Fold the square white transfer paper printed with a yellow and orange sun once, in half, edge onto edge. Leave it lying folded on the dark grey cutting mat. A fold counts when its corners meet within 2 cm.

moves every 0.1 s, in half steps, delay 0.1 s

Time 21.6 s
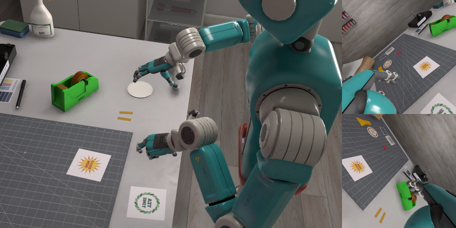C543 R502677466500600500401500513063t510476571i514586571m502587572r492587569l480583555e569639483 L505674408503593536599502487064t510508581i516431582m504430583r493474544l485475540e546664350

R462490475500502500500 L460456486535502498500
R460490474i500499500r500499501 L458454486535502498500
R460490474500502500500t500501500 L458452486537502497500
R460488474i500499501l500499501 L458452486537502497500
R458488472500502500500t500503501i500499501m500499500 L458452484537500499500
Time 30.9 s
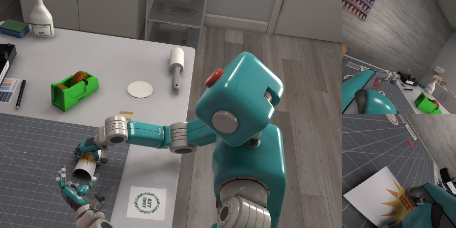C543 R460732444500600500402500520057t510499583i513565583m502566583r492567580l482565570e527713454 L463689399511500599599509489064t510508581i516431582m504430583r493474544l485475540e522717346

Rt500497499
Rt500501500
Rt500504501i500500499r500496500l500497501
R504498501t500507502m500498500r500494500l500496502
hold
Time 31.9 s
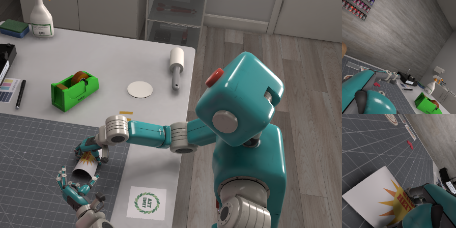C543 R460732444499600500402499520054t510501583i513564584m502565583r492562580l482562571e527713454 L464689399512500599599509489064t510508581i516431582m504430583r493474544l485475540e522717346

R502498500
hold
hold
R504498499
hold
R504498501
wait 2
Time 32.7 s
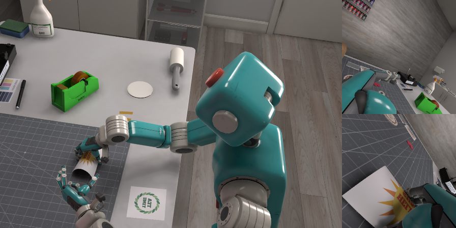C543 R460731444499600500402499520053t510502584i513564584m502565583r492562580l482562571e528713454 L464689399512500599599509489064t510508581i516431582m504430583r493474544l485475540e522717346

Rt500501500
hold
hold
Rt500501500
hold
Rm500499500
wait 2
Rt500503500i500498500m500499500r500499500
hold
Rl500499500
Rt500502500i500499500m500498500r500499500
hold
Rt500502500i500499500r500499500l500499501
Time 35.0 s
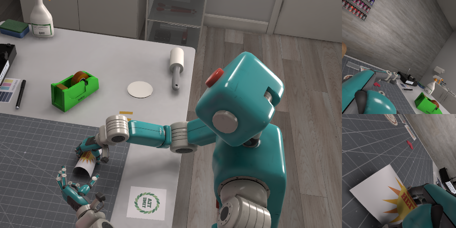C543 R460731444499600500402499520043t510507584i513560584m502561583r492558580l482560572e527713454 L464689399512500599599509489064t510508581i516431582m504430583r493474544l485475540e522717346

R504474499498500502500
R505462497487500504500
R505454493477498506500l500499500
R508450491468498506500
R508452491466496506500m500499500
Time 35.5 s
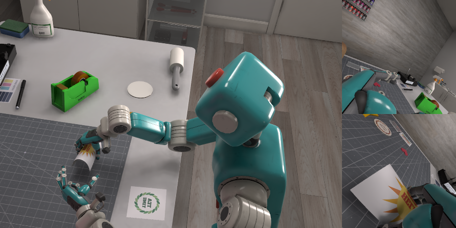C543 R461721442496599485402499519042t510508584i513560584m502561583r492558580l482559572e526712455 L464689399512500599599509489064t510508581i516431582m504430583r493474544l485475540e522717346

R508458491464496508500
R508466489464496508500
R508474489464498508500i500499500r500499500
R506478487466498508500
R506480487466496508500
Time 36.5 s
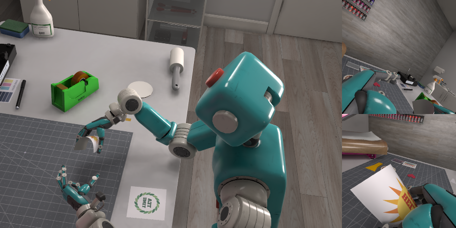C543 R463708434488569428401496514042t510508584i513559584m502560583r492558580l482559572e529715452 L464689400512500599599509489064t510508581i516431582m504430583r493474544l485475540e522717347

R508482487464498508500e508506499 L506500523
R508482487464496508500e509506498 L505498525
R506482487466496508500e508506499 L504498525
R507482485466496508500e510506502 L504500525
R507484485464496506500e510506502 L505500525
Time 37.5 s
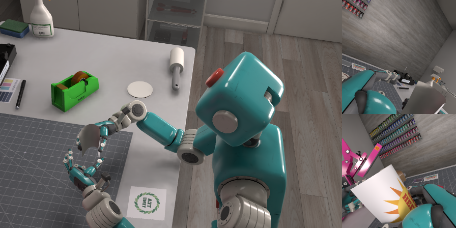C543 R466697427487510401401491512042t510508584i513559584m502560583r492558580l482559572e536720451 L465689413512500599599509488064t510508581i516431582m504430583r493474544l485475540e521718355

R504488489479498504500 L503498515e493494503
L503498505e494496501
R502498498
hold
L502498502
L502498523498510500500
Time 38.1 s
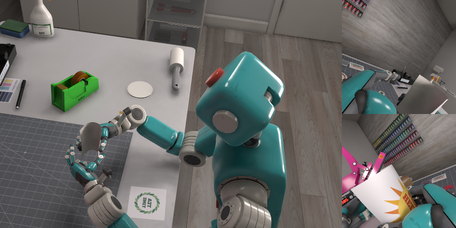C543 R466696425488500401401491512042t510508584i513559584m502560583r492558580l482559572e536720450 L465689415512500599599509489064t510508581i516431582m504430583r493474544l485475540e520717355

L503498547498520500500e467476512
L506498556498516500500e466474510
L507500550e475480512
L506500532
L504498511
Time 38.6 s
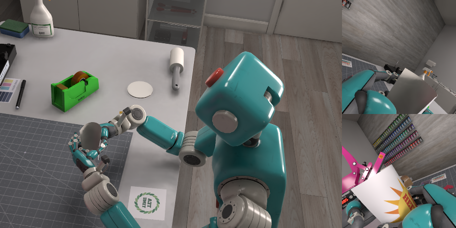C543 R466696425488500401401491512042t510508584i513559584m502560583r492558580l482559572e536720450 L466690427521501598597508479064t510508581i516431582m504430583r493474544l485475540e514713358

hold
Rt500501499 Lt500495501i500504501m500505500
Lt500486501i500514501m500512500
Rm500499500l500499500 Lm500512500
Rt500503499i500496499m500497499r500497500l500497500 Lt500489500i500510500m500512500
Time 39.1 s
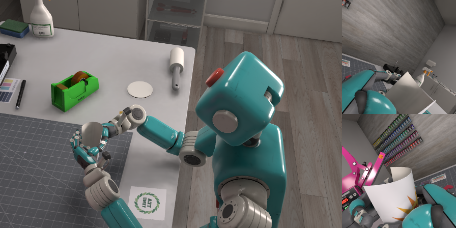C543 R466696425488500401401491512041t511509583i513559584m502560583r492558580l482559572e536720450 L466689427521501598597508479051t510499583i516440583m504438583r493474544l485475540e514713358

Rt500504499i500495499m500496499r500496500l500496500 Lt500490500i500509500m500512500
Rt500505499i500495499m500496499r500495500l500496500 Lt500488500i500511500m500512500
Rt500505499i500493499m500495500r500495500l500495500 Lt500487500i500512500m500512500
Rt500505500m500495501r500495500l500495500 Lt500488500i500509500m500511500
Rt500504500i500493500m500495501r500495500l500496500 Lt500495500i500508500m500506500
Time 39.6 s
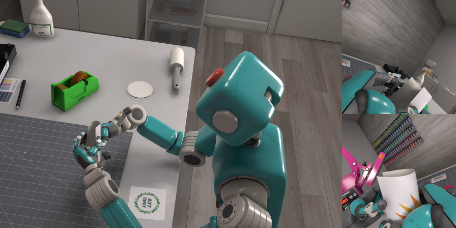C543 R466696425488500401401491512030t511514581i513556582m502554582r492552580l482552572e536720450 L466689427521501598597508479017t510482583i516456583m504456583r493474543l485475540e514713358

Rt500504500i500493500m500496500r500496500l500496500 Lt500497499i500504499m500502499
Rt500504499i500492500m500496499r500496500l500496500 Lt501492497i499507498m500504498r500499499l501500499
Rt499498500i501496500m500496500r500499500l500499500 Lt501490497i499506498m500505498r500500498l501500498
Rt499497501i501495500
Lr500500498l501500498
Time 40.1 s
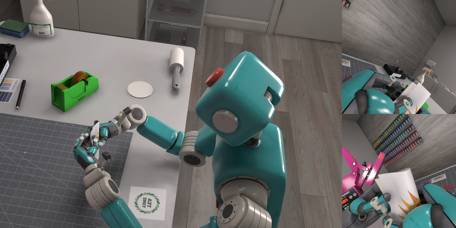C543 R466696426488500401401491512022t510518581i514553583m502548582r492546580l482547572e536720450 L466690427521501598597508479000t511473581i515464582m504463581r493474541l486475538e514713358

R502498498i500495500m500499500
Rt500497500i500496500m500501500r500502500l500503500 Ll500500498
R504498513t500485500i500510500m500514500r500514500l500514499 Lt500496499r500499499
R508498536t500479499i500520498m500521500r500519501l499519497 Lt500497499m500501500r500499500l500499499
R509498559510498502500i500518499r500518500l500515496 Lt500498499i500502499r500499500
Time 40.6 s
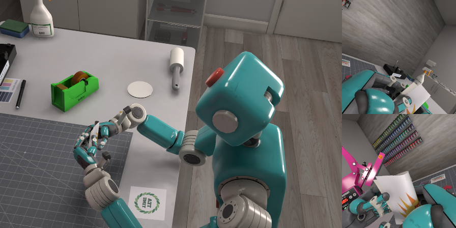C543 R466696429488500401401491512046t510504583i514561583m502558583r492559581l481561571e537719452 L466689427521501598597508479000t511473581i516464582m504463582r493474539l486474536e514713358

R508498569524494504500t500491499i500507499m500506499r500507499l501504498 L504502501t500499500i500501500r500499501
R506500566533490506500i500498501m500502500r500502499l501501500 L504506503497502508500t499500500m500501500l500500501e491492494
R504502554537488507500t500501501i500499501m500499500l500502499 L501512506488506518500m501500500r500500501
R499506538537490507500t500503501i500498501r500499500l500500501 L500516510483508527500r500500502l500500502
R497508528537490507500t500502500l500501500 L502520513482510531500t500501500
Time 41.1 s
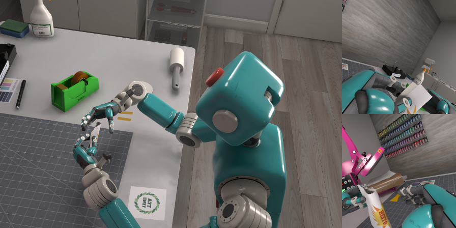C543 R467697445495528404401484500061t510496582i514568583m502566583r492566580l482567568e534712464 L466692429524511597595518475000t510474581i516464583m505463582r494473541l486474537e512711357

R496510524537490507500t500503500i500499500r500498500l500497502 L504522513482510531500m499500500
R496510520537490507500t500508501i500497501m500498500r500497500l500497501 L504522513482510531500
R496510520537490507500t500502500i500497500m500496500r500497500 L502520513482510531500
R494510519537488507500t500502500i500498499m500496500r500497500l500498501 L502522513482512531500r500500501
R495510517535488507500m500497500r500498500l500499501 L501522514482512531500l500500501
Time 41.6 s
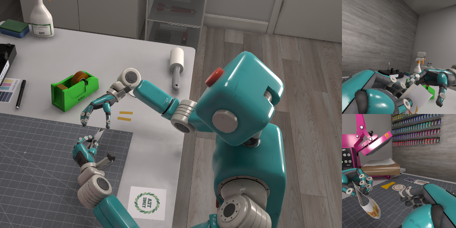C543 R465701451502558419403481484051t510501583i514562584m502562583r492562580l482563570e529704469 L465699433527534590584538461002t510475582i516464583m504463582r494473542l486474538e510709361

R495510517535490507500t500502499i500498499m500497500r500497500l500498501 L504522513482510531500
R495510515537490507500t500500499i499500500m500499500l500497501 L504522513482510531500
R494512513537490507500t500506500i500496501m500497500r500496500 L504522513482510531500
R492514509537490507500t500503500i500495500m500497500l500498501 L503522515482510531500
R491514506537490507500t500506500i500497500m500499500r500496500l500498500 L504522513482510531500
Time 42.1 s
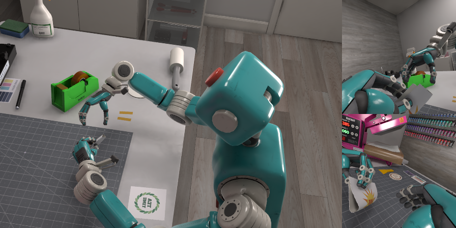C543 R463706457504582443406483469043t510505582i514559583m503558583r492558580l482560572e526698471 L465707437522555581566552446002t510475582i516464583m504463582r494473543l486474539e509707365

R489514504537490507500t500501500i500498500m500497500r500498500l500497500 L504522513482510533500
R489514504537490507500t500503500m500498500r500497500l500497500 L504522513482510531500
R489516502535490507500t500508500i500496500m500497500l500498500 L504522513482510531500
R489516502535488507500t500502500m500496500r500497500l500497500 L503522515482510531500
R489516502537488507500t500501500m500496500 L504522513482510531500
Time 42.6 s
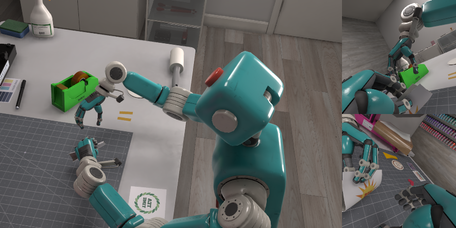C543 R459710459503596473411490455033t510512582i514554583m503555583r492554580l482555572e523695470 L465714441510572568544558432002t510475582i516464583m504463582r494473543l486474539e507705369

R489516502537490507500t500501500m500499500 L506522513482510531500
R492512501528492505500t500508499i500497500m500499500 L504516509485508524500
Rt500503500i500499500m500499500
Rt500497500i500499500
L505498497
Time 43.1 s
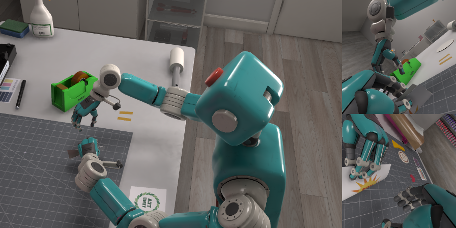C543 R457713460501600492414497449028t510514582i514552583m503552583r492553580l482553572e521694469 L465717443501580561531557424002t510475582i516464583m504463582r494473543l486474539e507703372

hold
hold
R505498497
L505496495
R505498497
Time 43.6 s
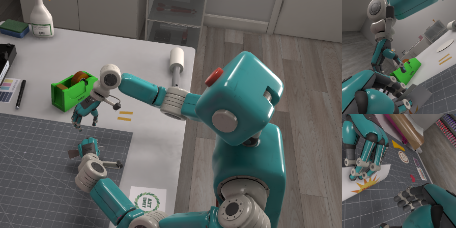C543 R457713460501600492414497449032t510510582i514552583m503552583r492553580l482553572e522694469 L465717443502579561531557424002t510475582i516464583m504463582r494473543l486474539e507704372

hold
hold
L507514497497494508500
L507530495495488515500
L507532495496490511500
L507526493
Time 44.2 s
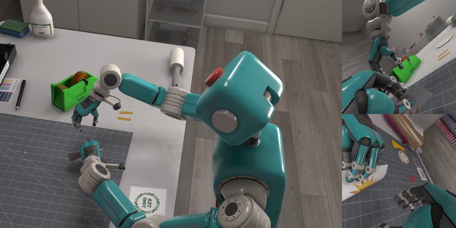C543 R457713460501600492414497449032t510510582i514552583m503552583r492553580l482553572e522694469 L465722443493581559531558424002t510475582i516464583m504463582r494473543l486474539e509707370

L508522491500500502500
L508518487
L506516487
L506514489
L505512493
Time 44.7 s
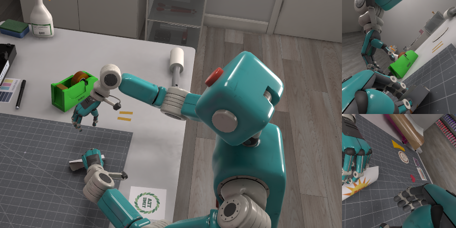C543 R457713460501600492414497449032t510510582i514552583m503552583r492553580l482553572e522694469 L466728441492581558531558424002t510475582i516465582m504463582r494473543l486474539e511709369

L505510493
hold
hold
hold
R510514479
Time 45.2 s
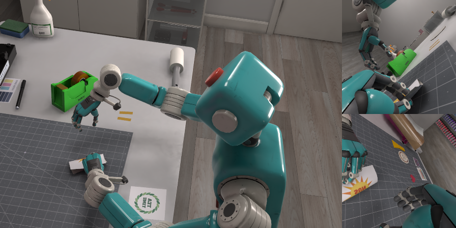C543 R457713460501600492414497449032t510510582i514552583m503552583r492553580l482553572e522694469 L466730440492581558531557424002t510475582i516465582m504463582r494473543l486474539e512710369

R517530462
R519540451
R520544445
R520540449
R518536457500502500500t500498500i500501500m500502500r500501500l500502500
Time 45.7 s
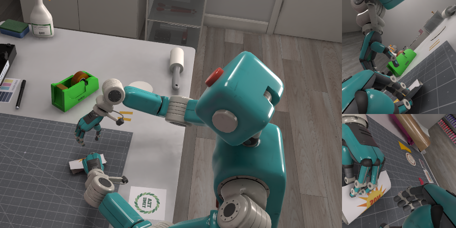C543 R461722450501600492414497449032t510510582i514552583m503552583r492553580l482553572e526703467 L466730440492581558531557424002t510475582i516465582m504463582r494473543l486474539e512710369

R513534474
R506532489t500497500i500503500m500503500r500503500l500503500
R502526498
R502518502
R502512500m500501500
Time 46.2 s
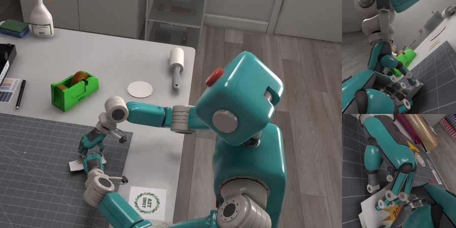C543 R462731446501600492414497450037t510508582i514555583m503555583r492555580l482557572e528707466 L466730440492581558531557424002t510475582i516465582m504463582r494473543l486474539e512710369

R502510498t500499500
hold
hold
Rt501499501
hold
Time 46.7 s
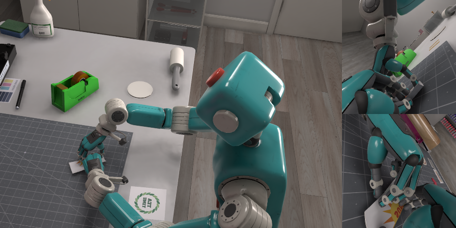C543 R462732446501600492414497450038t509507582i513555583m503555583r492556580l482557572e528707465 L466730440492581558531557424002t510475582i516465582m504463582r494473543l486474539e512710370

hold
R502504498t501499500 Lt500501500i500499500m500499500
L505498497t500504500i500494500m501495500r500500501
L505498495t500507500i500492500m501493500
Rt501499500 L506496491i500492500
L510494481t500505500m500496500
L516492470t500505500i500495500m500495500
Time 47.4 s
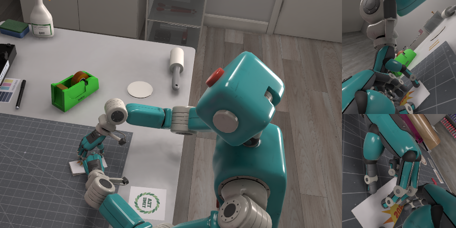C543 R462732446501600492414497450039t510506582i513555583m503555583r492556580l482557572e528707465 L467729438492581558531557424016t510482582i516456582m505456582r494473544l486474539e512711367

L520488459
L521476451t500506500i500494500m500494500
L521458451t500506500i500494500m500494500e501496441
L521442455t500506500i500494500m500494500
Rt502499501 L516442466t500512500i500489500m500489500
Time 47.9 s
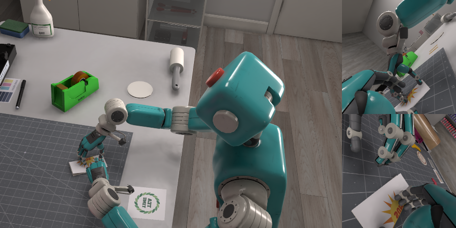C543 R462732446501600492414497450039t509506582i513555583m503555583r492556580l482557572e528707465 L472721427492581558531557424032t510490582i516448582m505448582r494473544l486474539e513711353

L512452478
Rt502500501 L508470489
hold
Rt501500500m500499500r500495500l500495500
hold
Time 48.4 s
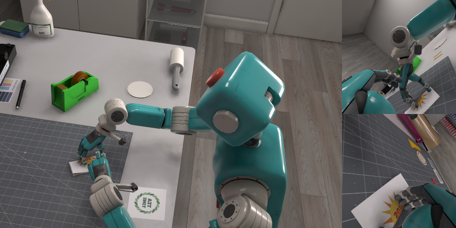C543 R462732446501600493414497450039t509506583i513555583m503555583r492555580l482556572e528707465 L473715424492581558531557424051t510500582i516439582m505439582r494473544l486474539e513710350

hold
hold
Rt501501500r500499500l500499500
L500500502
hold
Ri500499500m500499500r500499500l500499500
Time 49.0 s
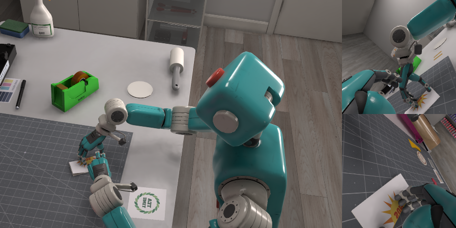C543 R462732446501600492414497450038t509506582i513555583m503555583r492550580l482551572e528707465 L473715424492581558531557424051t510500582i516439582m505439582r494473544l486474539e513710350

hold
hold
R502486498
R502470498502502502500t501498500i500503500m500503500r500505500l500504501
R498460498508510503500t500495500i500506500m500506500r500511500l500509500
R492462497513518505500m500506500r500511500
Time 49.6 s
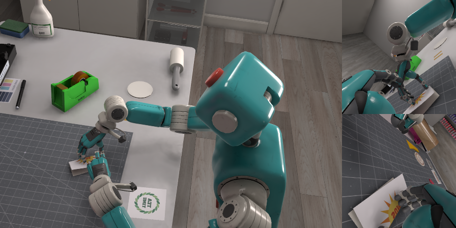C543 R462727446500600495412497452042t510505582i513557583m503557583r492554580l481555573e528706466 L473715424492581558531557424051t510500582i516439582m505439582r494473544l486474539e513710350

R489472496517520505500t500489500i500510500m500511500r500514500l501510496
R489488494517520505500t500494500i500506500m500506500r500507500l500507497
R489504494515516505500t500492499i500507499m500508500r500507500l500508496
R491518496513512506500t500495498i500505498m500506499r500506499l499507496
R496528497509506504500
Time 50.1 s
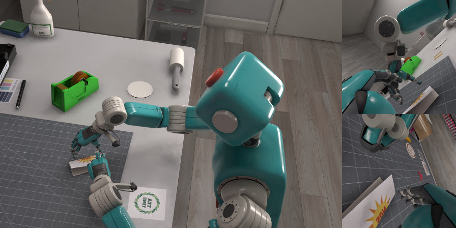C543 R458726445495599509406499466063t510494582i514569582m503568583r492569580l482566569e525705464 L473715424492581558531557424051t510500582i516439582m505439582r494473544l486474539e513710350

R502532500t500497499i500503499m500504499r500504498l500505497
R502528500t500497499i500504498m500503499
R502522498l500504497
R502516498r500501500
R502508498l499503498
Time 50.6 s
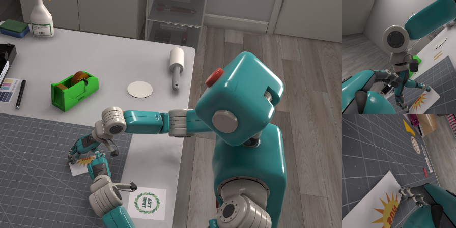C543 R458733445495599511406499467063t510490580i513570582m502573581r492573578l482570567e526707463 L473715424492581558531557424051t510500582i516439582m505439582r494473544l486474539e513710350

hold
R502504500i501503498
Ri501503498
Rt501499499i502503497
hold
R502504498i502504496
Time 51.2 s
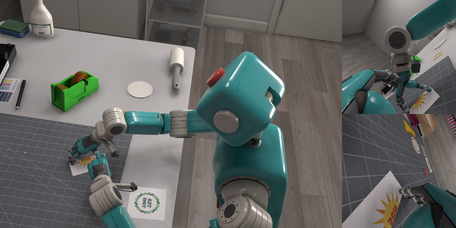C543 R458733445495599511406498467063t510489580i514572581m502573581r492573579l481572565e527707463 L473715424492581558531557424051t510500582i516439582m505439582r494473544l486474539e512710350

Ri501504497
R504496499t501498499i499502500m500503499r500502499l500501499
R502478498
R503456505t501500500i499504498m501499500r500498501l500497502
R507438518t500502501
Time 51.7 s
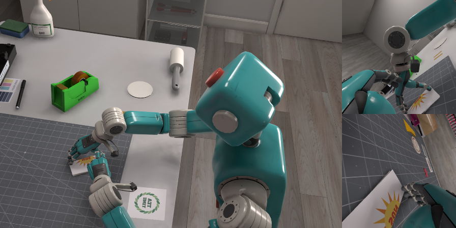C543 R458730445495599511406499467063t511487578i514576578m502575580r492575578l481572566e526706463 L473715424492581558531557424051t510500582i516439582m505439582r494473544l486474539e513710350

R515430531t499500500i500498501m500500499r500501499l500502498
R522430545i500497502m500502499
R531440553
R535458551i500499501
R529474540i500499501
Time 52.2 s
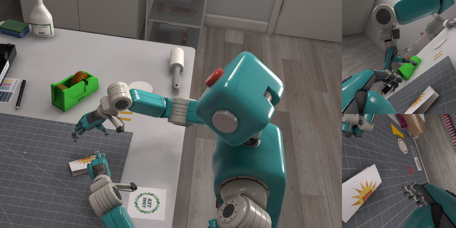C543 R463714456495599511406499467063t510487578i514575579m503575580r492575577l482571566e529700472 L473715424492581558531557424051t510500582i516439582m505439582r494473544l486474539e513710350

R516488521
hold
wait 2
Rl500501499
hold
hold
